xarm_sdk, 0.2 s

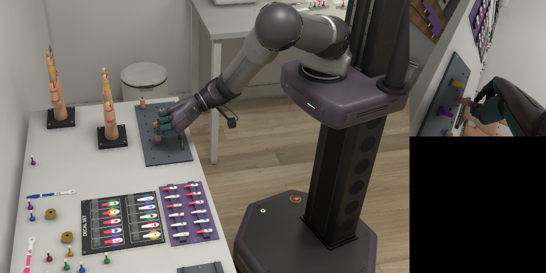R 517 -124 823, 56 -64 -53, 75 66 -1, 3, tips 16 34 124, 16 58 126, 7 44 67, -10 42 59, -21 40 54. Base. Camera 922 966 1629, -37 -72 -58, -90 44 1
arm.set_servo_cartesian([517.0, -123.9, 822.6, -179.3, 58.2, 131.8])
arm.set_gripper_position(23)
arm.move_thumb(16.1, 33.7, 124.4)
arm.move_index(15.7, 58.4, 125.8)
arm.move_middle(6.7, 44.1, 67.3)
arm.move_ring(-10.0, 41.5, 59.3)
arm.move_little(-21.4, 40.4, 53.6)
base.move(0.0, 0.0, 0.0)

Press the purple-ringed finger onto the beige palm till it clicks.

arm.set_servo_cartesian([516.9, -123.3, 817.2, -179.5, 58.5, 131.6])
arm.set_gripper_position(0)
arm.move_thumb(16.3, 40.0, 122.6)
arm.move_index(16.7, 52.2, 123.9)
arm.move_middle(6.6, 44.1, 67.4)
arm.move_ring(-10.1, 41.9, 58.9)
arm.move_little(-21.3, 40.6, 53.5)
